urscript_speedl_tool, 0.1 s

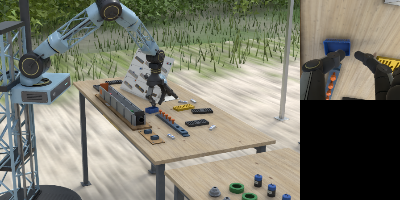R 38 868 2756, 3 100 3, 79 -5 61, 21, tips 0 -24 176, 30 124 157, 0 21 178, -30 123 158. Base. Camera 925, 0 30 96, 100 0 0

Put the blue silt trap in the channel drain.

speedl(in_tool([0.011, 0.001, 0.041, 0.00, 0.00, -0.04]), a=5)
rq_move(231)
set_thumb([0.000, 0.024, -0.010])
set_index([0.000, -0.014, 0.003])
set_middle([0.000, -0.031, -0.010])
set_ring([0.000, 0.000, 0.000])
set_base([0.000, 0.000, 0.00])
